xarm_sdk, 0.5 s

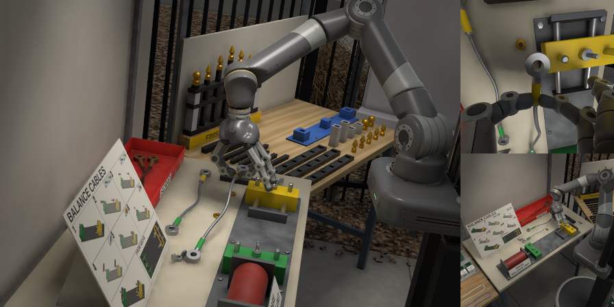R 519 -88 938, -11 5 -99, -96 27 12, 5, tips 0 -17 158, 30 95 176, 0 11 160, -30 99 175. Camera 548 1756 1751, 0 -93 -38, -99 -5 13
arm.set_servo_cartesian([519.0, -88.4, 938.4, 173.2, 1.1, -105.8])
arm.set_gripper_position(28)
arm.move_thumb(0.0, -17.4, 157.8)
arm.move_index(30.3, 94.5, 176.1)
arm.move_middle(0.0, 11.0, 160.1)
arm.move_ring(-30.3, 99.1, 174.9)

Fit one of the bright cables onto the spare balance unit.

arm.set_servo_cartesian([424.9, -92.9, 960.4, 173.0, 1.2, -117.9])
arm.set_gripper_position(0)
arm.move_thumb(0.0, -4.6, 150.3)
arm.move_index(30.3, 95.0, 176.3)
arm.move_middle(0.0, -9.8, 146.4)
arm.move_ring(-30.3, 98.8, 175.1)
